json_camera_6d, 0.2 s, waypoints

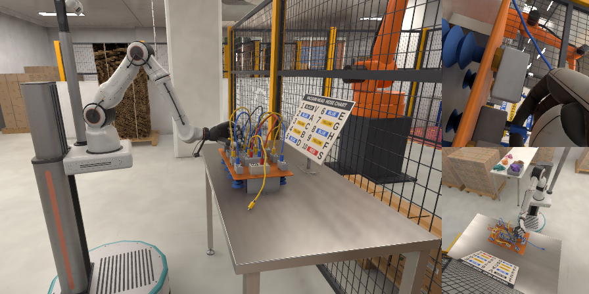R 124 -17 1309, 90 35 -26, 40 -45 80, 0, tips 21 51 154, 26 79 158, 9 64 89, -15 61 79, -31 60 72. Base. Camera 1368, -1 -96 -28
{"arm": {"position": [0.124, -0.017, 1.309], "rotation": [-0.160, 0.822, 0.547, 0.403, -0.451, 0.796], "gripper": 0.000, "thumb": [0.021, 0.051, 0.154], "index": [0.026, 0.079, 0.158], "middle": [0.009, 0.064, 0.089], "ring": [-0.015, 0.061, 0.079], "little": [-0.031, 0.060, 0.072]}, "base": [0.000, 0.000, 0.000]}

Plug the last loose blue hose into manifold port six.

{"arm": {"position": [0.121, -0.021, 1.310], "rotation": [-0.160, 0.821, 0.547, 0.404, -0.452, 0.796], "gripper": 0.000, "thumb": [0.024, 0.063, 0.149], "index": [0.028, 0.067, 0.151], "middle": [0.009, 0.063, 0.089], "ring": [-0.015, 0.061, 0.079], "little": [-0.031, 0.060, 0.072]}, "base": [0.000, 0.000, 0.000]}
